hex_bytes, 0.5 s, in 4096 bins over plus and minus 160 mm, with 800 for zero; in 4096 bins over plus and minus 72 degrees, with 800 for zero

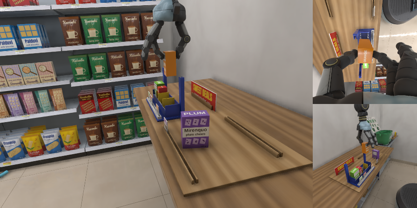R 44 61 688, -4 100 0, -99 -4 -13, 35, tips 0 -30 176, 30 95 176, 0 28 178, -30 95 176. Camera 1126, -3 36 93, 100 7 0

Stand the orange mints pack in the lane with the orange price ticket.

84A80EBFC7FA80E79BDD7800800800800800800800800800800800800
